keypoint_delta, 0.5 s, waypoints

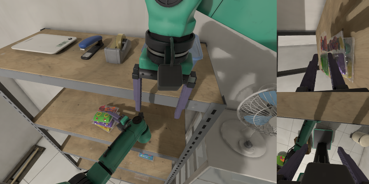R 45 238 191, 0 100 0, 97 0 -24, 80. L -149 583 427, -73 28 62, 28 96 -10, 24. Camera 656, 0 69 72, 100 0 0

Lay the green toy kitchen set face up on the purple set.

R500500500 L486476503531553489499520501
